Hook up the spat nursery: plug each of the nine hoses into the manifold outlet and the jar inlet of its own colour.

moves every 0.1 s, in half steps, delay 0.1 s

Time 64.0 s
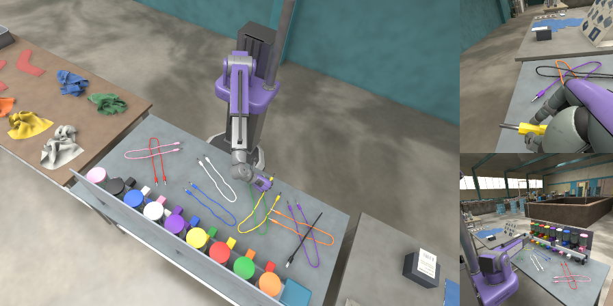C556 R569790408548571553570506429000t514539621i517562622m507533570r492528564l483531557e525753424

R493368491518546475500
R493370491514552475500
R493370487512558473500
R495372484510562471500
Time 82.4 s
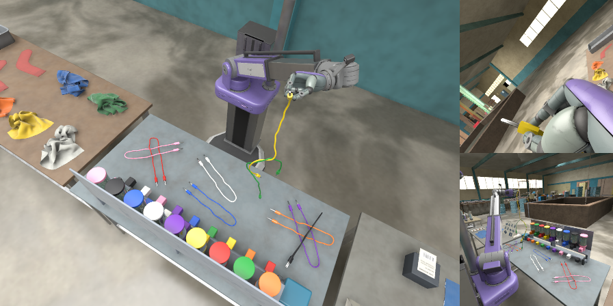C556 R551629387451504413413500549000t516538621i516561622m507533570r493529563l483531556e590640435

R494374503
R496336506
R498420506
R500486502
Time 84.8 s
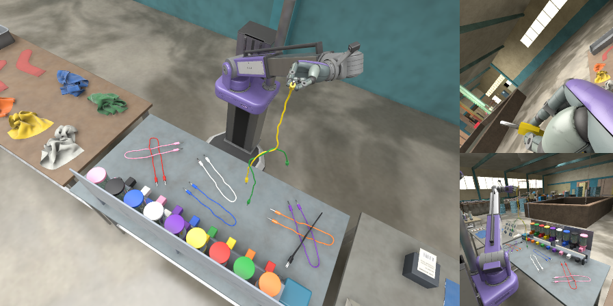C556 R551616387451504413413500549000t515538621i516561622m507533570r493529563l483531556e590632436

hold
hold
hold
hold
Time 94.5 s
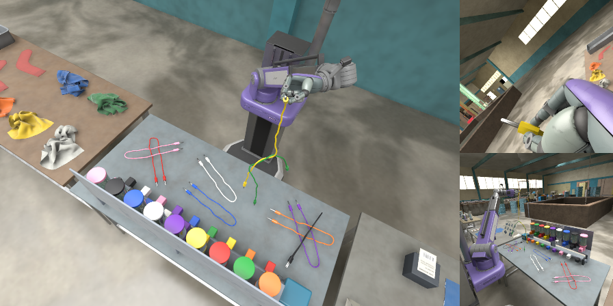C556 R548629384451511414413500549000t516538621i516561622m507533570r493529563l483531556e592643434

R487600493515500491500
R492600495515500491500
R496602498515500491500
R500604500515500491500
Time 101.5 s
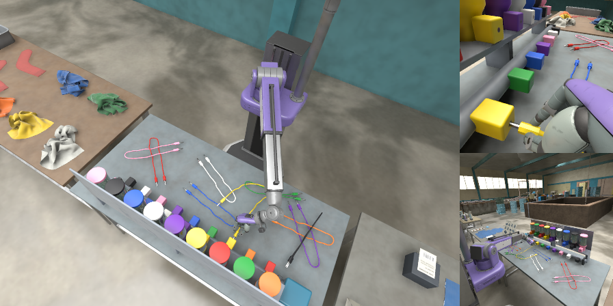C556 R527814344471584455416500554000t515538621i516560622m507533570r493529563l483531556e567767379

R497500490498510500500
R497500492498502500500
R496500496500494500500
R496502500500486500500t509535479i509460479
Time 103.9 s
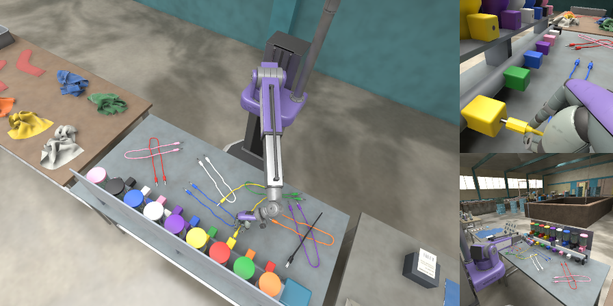C556 R529815348473584452413500549000t515538622i516559622m507534580r492530573l482531565e568768386

Rt500504499l501500502
hold
R498498500t501508498i501495499m500500502r500501500
R496498496t502518493i502486496m500499500r500500498l501500500
R495498494t504528487i505476491m500499497r500499496l501500497
R495498490t504531484i505472488m500499496l501500496
R495498486t505532483m500499496r500499496l501500496
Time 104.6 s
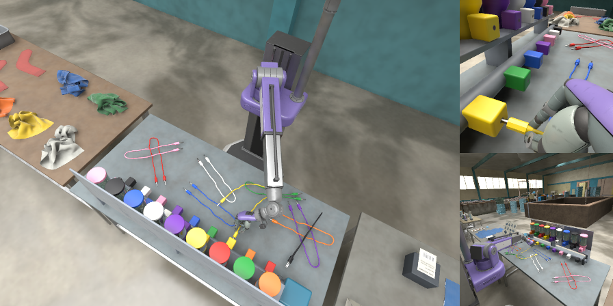C556 R529815348473584453413500549000t514540622i517557621m507534580r492530573l483531565e568768385

R497498484i505473487m500499496r500499496l501500496
R498498482m500499496r500499496l501500496
R496500480m500499496r500499496
R494502477
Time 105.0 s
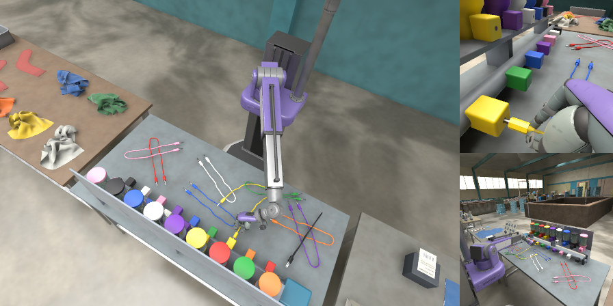C556 R529815347473584453413500550000t512541622i516557621m506535578r492528568l483531559e568768383

R494502477m500499496r500500497l500500499
R496502482
R491500483
R489500483m501499497r499501498
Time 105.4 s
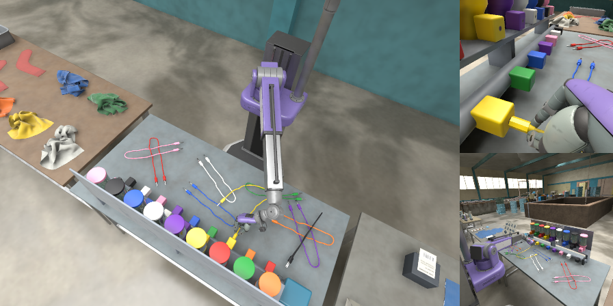C556 R528815345472584453413500550000t512543621i516559622m506535575r492528565l483531557e567768381

R490498481
R490496481
R490498479m500499497
R492498479
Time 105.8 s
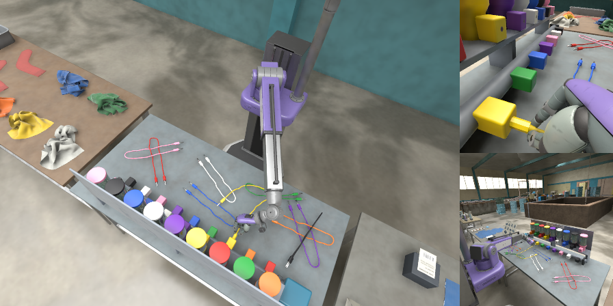C556 R528815344472584453414500550000t511543621i516559622m507535574r492529564l483531557e567768380

hold
hold
R495500494500498500500t508527485i506470487m500499499r500500499
R493498489498496500500t506515492i503480493m500500502r500500503l501500502
R494498496t504496499i500497500m500500508r500502510l500500509
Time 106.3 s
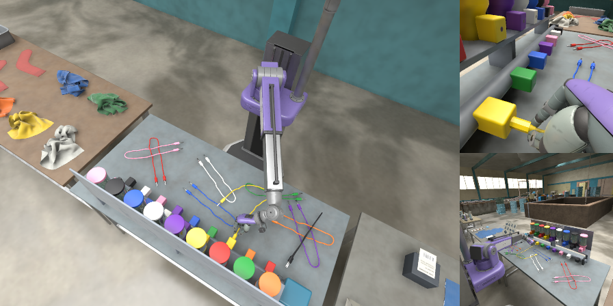C556 R528815344472584453414500551000t511543621i516560622m507534572r492529564l483531557e567768380

R498496504t504486501i499507501m500502513r500501509l500500511
R503488514t504485501i499508501l499502510
R508476527i499509501m500502507r499501503
R509462541500500500500t500496500i499503500r499501503l500501502
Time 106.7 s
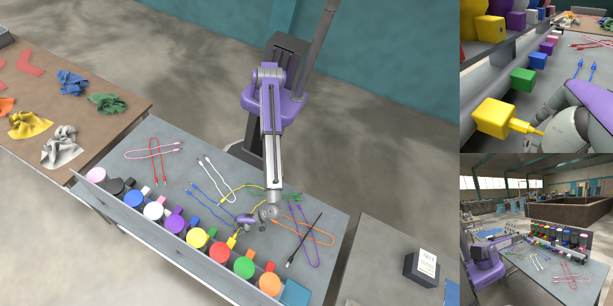C556 R528814345473584452413500549003t515532622i515565623m507535584r492530574l482531567e567767382

R504456552500504500500l501501502
R494460572498508498500i500499500r500501502
R485468589498510498500
R473482608496514498500
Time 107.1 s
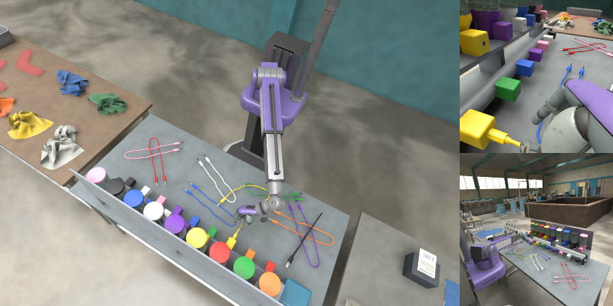C556 R529807355472584453414501551009t515528622i515568623m507536586r491531577l482532570e568761392

R466498618496518496500l500500501
R462512621496518496500
R462520621498518496500
R466526614498518498500
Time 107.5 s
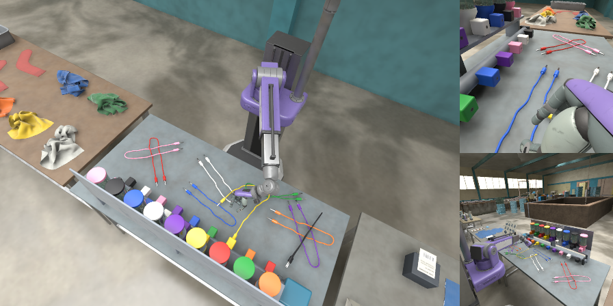C556 R523806377470583453420504560009t515528622i515567623m507536586r491532578l482532570e563758411

R470526600498516498500
R478522572498512498500
R484514547
R492508525500504500500
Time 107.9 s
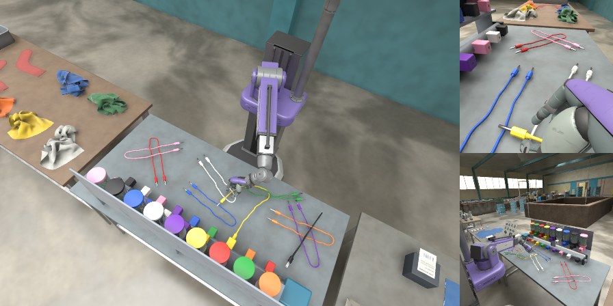C556 R517811397466583455426507567009t515528622i515567623m507536586r491532578l481532571e559762427

hold
hold
hold
hold
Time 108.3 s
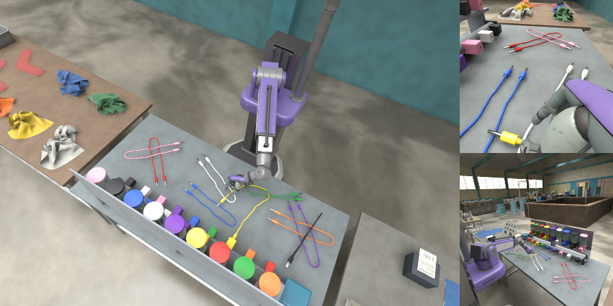C556 R517812400465583455428507569009t515528622i515567623m507536586r491532578l481532571e558762429

R492506495
R485516489
R474530480500498500500
R470540475
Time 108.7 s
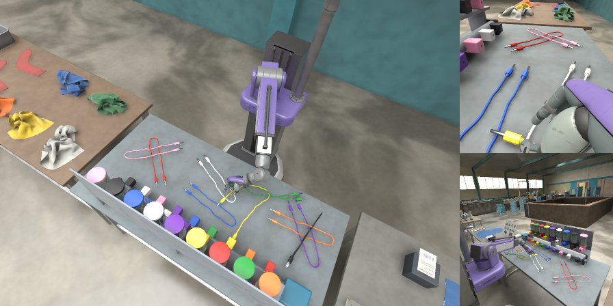C556 R515814398466583455428507569009t515528622i515567623m507536586r491532578l481532571e557764428

R472546478500498498500
R481542482500498498500
R489530491
R494518498
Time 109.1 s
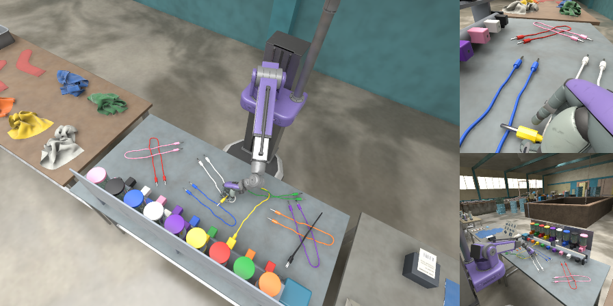C556 R510823394467583455427507568009t515528622i515567623m507536586r491532578l481532571e552771423

R498508502
hold
hold
hold
R500500502498500502500t500503500i500497499
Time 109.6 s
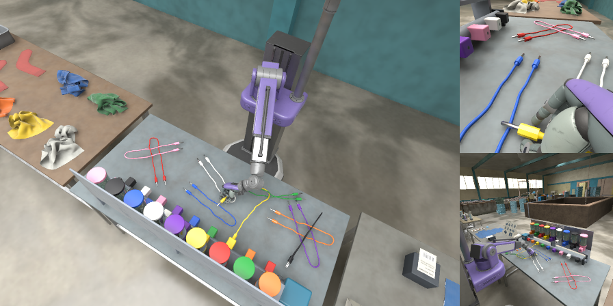C556 R510824393467583455426507567009t515528622i515567623m507536586r491532578l481532571e552773423

Rt500505500i501495499
Ri501497500
R498498500500500498500t500504500i500501500
Rt499504500
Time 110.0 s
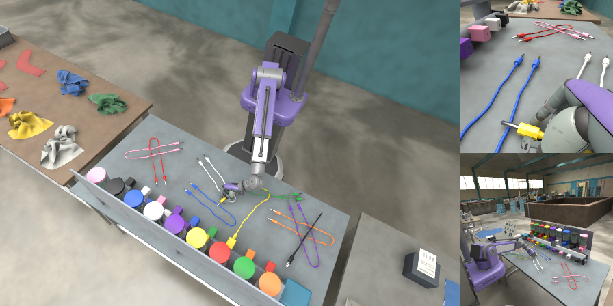C556 R510825393466582455426507567003t515532622i516563622m507536586r491532578l481532571e552774423

R498498502498500500500t500504500i500498500
Rt500504500i500496499
R500498502500500500500t500504500i500495499
Rt500503498
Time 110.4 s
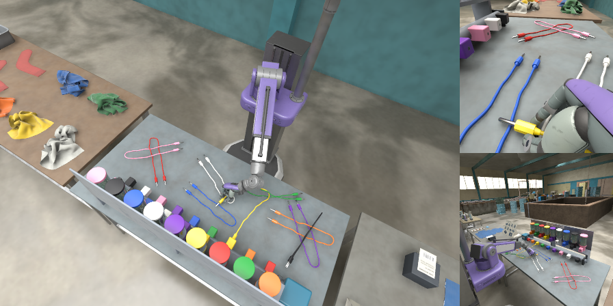C556 R510824393466582454426507567000t515536622i516563622m507536586r491532578l481532571e552774423

R500500502500500500500t501512494i502488497m500499497r500499497l501499498
Rt502520491i503479494m500498496r500499496l502499496
Rt502519492i503480494m500498496r500499496
Rt502518493m500498496r500499496l502500496
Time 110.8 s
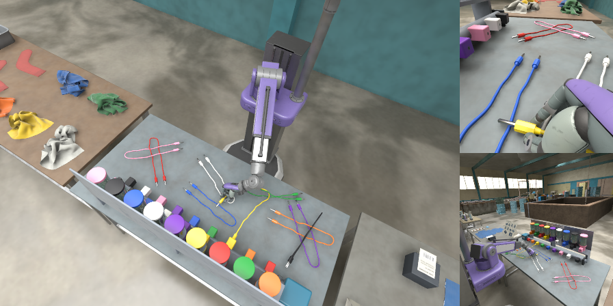C556 R510825393466582454426507567000t515537621i516561622m507535583r492531576l482531568e552774423

Rt502511496i502489497m500498496r500499496l502500496
Rt501509497i501491498m500499496r500499496l501499496
Rt501505498i501495499m500500499r500500499l501500500
R498498502498500502500t500501500i500499500m500501502r500501502l499500502
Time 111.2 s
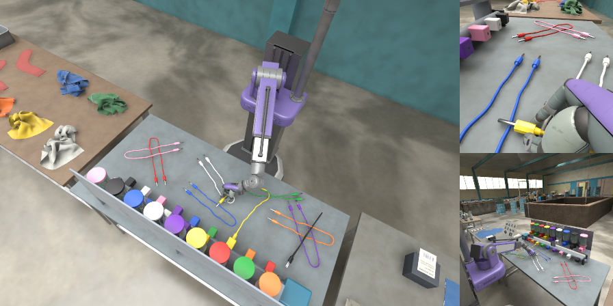C556 R510825393466582454426507567000t515537621i516562622m507533579r492530572l483531563e552774423

Rt500499500i500499500m500501503
R500498502500500500500i500501500l500500502
R498498500t500500499
R496498498t500500499i500501500
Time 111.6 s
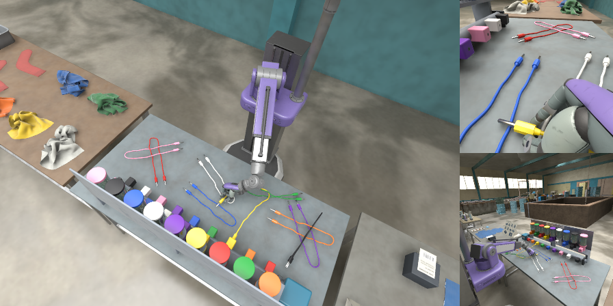C556 R510825393466582454426507567000t515535622i516563622m507534581r492531574l483531565e552774423

R494498498t500497499i499503500
R494498496t500497500i499503500
R492498495i499503500
R492498495
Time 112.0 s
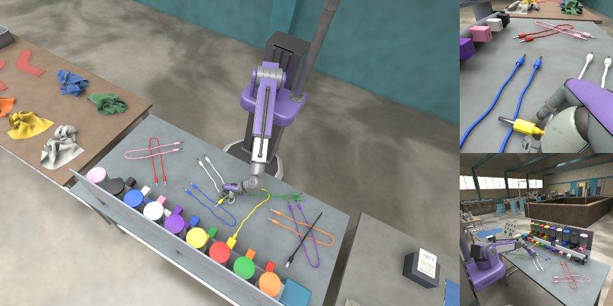C556 R509824392466582454426507567002t515533621i515566622m507534582r492531574l483531565e552774422

hold
R498500500
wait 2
Rt500502501i500501501m499502505r499501504l499502505
R498500502498500500500t500503501i500500501
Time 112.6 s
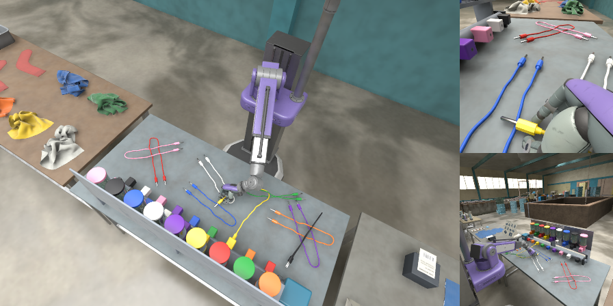C556 R508824392466582454426507567003t515532621i515567622m507534582r492531574l483531565e551774421

Rt500503501i500499500m500502504
R498500502500500500500t500504500i500497499
Rt500504500i500497500
Rt500504500i500499500
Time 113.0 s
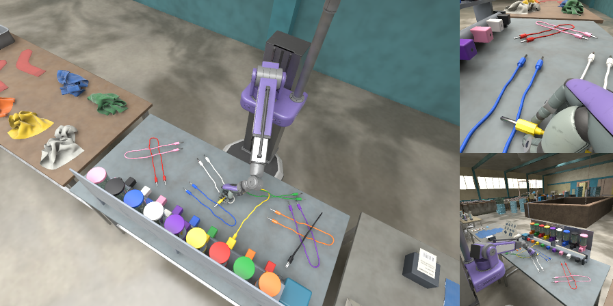C556 R508824392466582454426507567001t515535622i515566623m506536586r491532579l482533570e551774422

Rt500500499i500504501
Rt501508497i501495499m500499499r500499498l501500500
Rt502516492i502485496m500498496r501499496l501499497
R498498500498500500500t502521490i503478494l502499496
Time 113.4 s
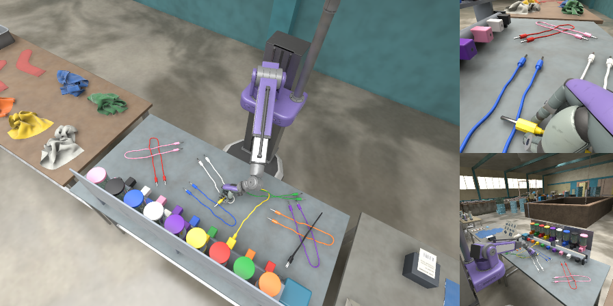C556 R508824392466582454426507567000t515538621i516566623m507536586r491532579l482533570e551774422

R500498500t501513495i502487497m500498496r500499496l502499496
Rt500506498i501493499m500498496r500499496l501499496
Rm500498496r500499496l501499496
Rm500498496r500499496l501499496
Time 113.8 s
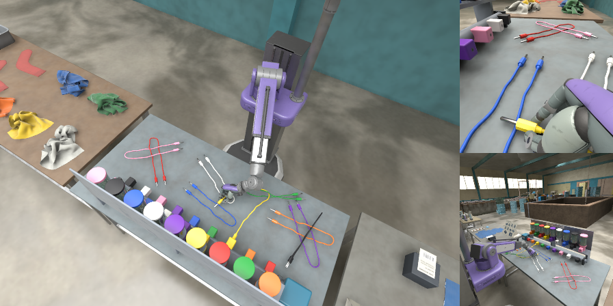C556 R508824392466581453426507567000t516540621i516565623m506534583r492530574l483531565e551774422

Rt500510497i501490498m500499496r500499496l501500496
R498494502t501516494i502486496m500499496r500499496
R498484502i503485496m500499496r500499496l500500498
R498468504t502517493i502484496m500499496r500499496l500500498
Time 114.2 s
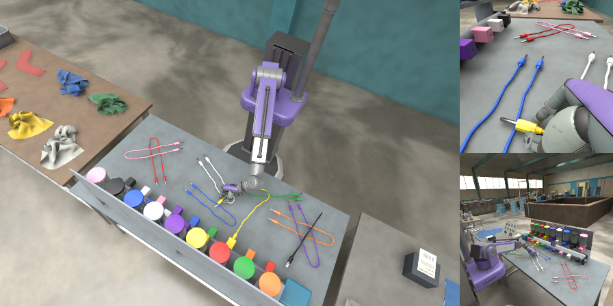C556 R508824392466581453426507567000t515539621i515564622m506533578r492529570l484531560e551774422

R500448504i502484496m501499496r500500496
R500434502t502516494m501499496r500500496
R500430502m500499496
R498440502t502517493i503481495m500500496r500500497
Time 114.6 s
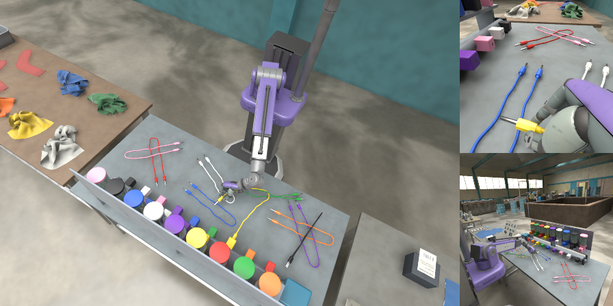C556 R508815392466582453426507567000t515540621i515565623m507532575r492529566l484531557e551766422

R498456502t502517492
R498472502t503521490i504477493m500500498
Rt503524488i504474492
Rt504527485i505470489m500500499
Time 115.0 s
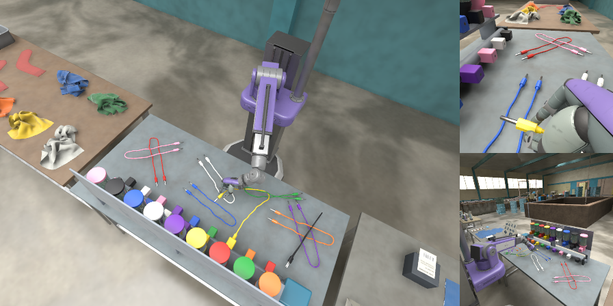C556 R508806392466582453426508567000t515540622i516564623m507532571r492528565l484531557e551758423

Rt505530482i506467487
Rt506533480i507464485
R500496500
R499488494500498502500
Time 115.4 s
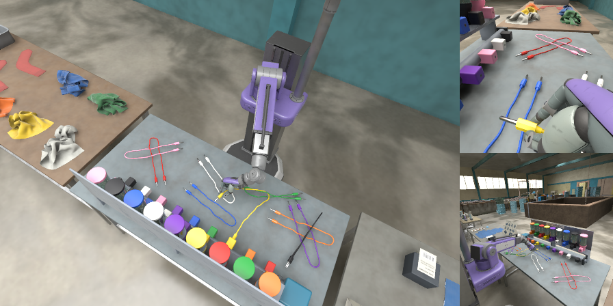C556 R508806392466581453426507567000t515541621i516564622m507533570r492528565l484531557e551758423

R497478484502494502500
R495462463504488502500
R495448443504484502500t505530482i506468487
R494440423504482504500t503523488i504476492m500500499r500500497l500500499
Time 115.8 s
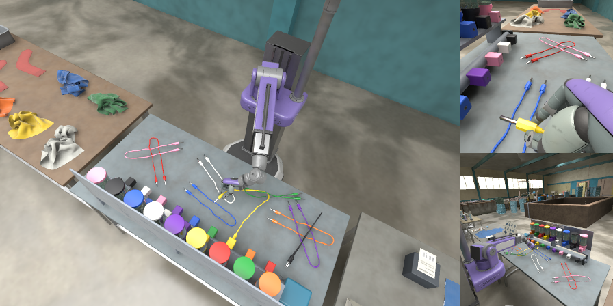C556 R508802388466582453424506564000t515541621i516564622m507533570r492528565l484531557e551755420

R494438409504480504500t503522489
R492442401504480504500t504525487i505472491l500500501
R490450403504484504500t505528484i506469488
R485466410502488504500t505531482i507465486
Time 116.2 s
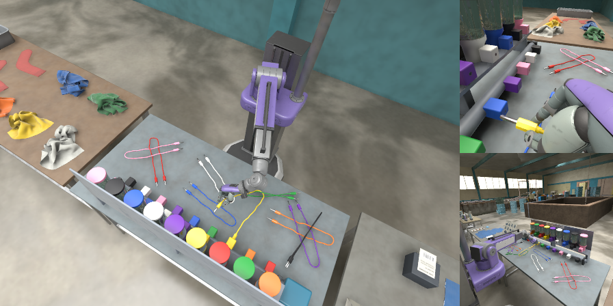C556 R507790371471583452416502554000t515541621i515564623m507533570r492528563l483531555e550747407

R482484422500492502500t505533480i507464485r499501499
R481502440
R482512456
R484514473t505530482i506468487r500500499
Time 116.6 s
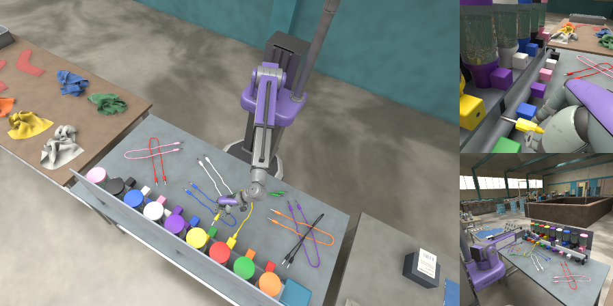C556 R504787354472583451413500549000t515541621i516564622m507533570r492529564l483531556e547744393

R489510485t503523488i504476492l501500500
R494504496t502515493i502484496r500500498
R498500500
Rr500500499
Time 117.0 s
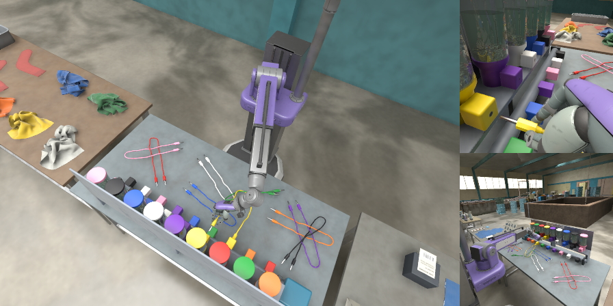C556 R501789350472583451413500549000t515541621i515564623m507533570r492529564l483531556e545746388

Rt502515494
hold
R500496500
R498496496502502498500
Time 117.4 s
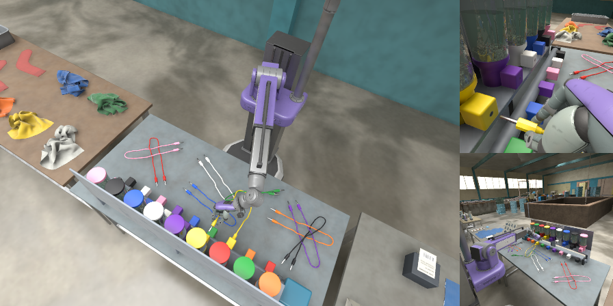C556 R501789350472583451413500549000t515540622i515564623m507533570r492529563l483531556e545747388

R497496492502504498500
R493496489502504498500
R493496489
R493496489
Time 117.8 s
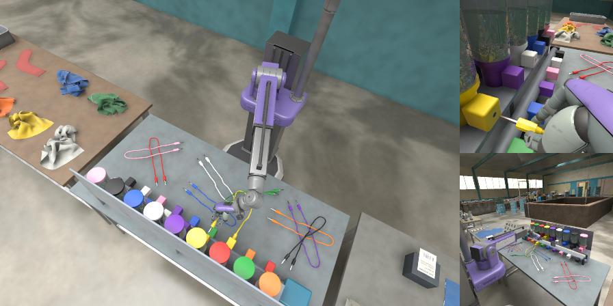C556 R501789348472583453414500551000t515540622i515564623m507533570r492529563l483531556e544746385

R491498489
R491498489
R493498491
hold
